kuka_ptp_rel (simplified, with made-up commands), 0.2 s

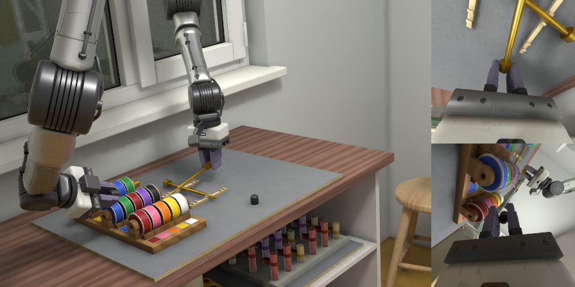R joints -7 32 -119 75 -105 -63 -9, -114 -110 114, 46 78 -43, -37 61 70, 18. L joints -26 39 -55 99 -2 -54 -40, 25 226 61, 0 0 -100, -97 26 0, 18. Torso joints 697. Camera 453 -1286 628, -25 92 -31, 97 23 -10

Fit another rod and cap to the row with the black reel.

R: PTP_REL {A1 -0.62, A2 -1.12, A3 -1.95, A4 -5.39, A5 -5.28, A6 -2.53, A7 -1.87}
R: GRIP(9.4)
L: PTP_REL {A1 2.13, A2 0.52, A3 -1.96, A4 -0.02, A5 0.99, A6 -0.54, A7 -4.11}
L: GRIP(8.9)
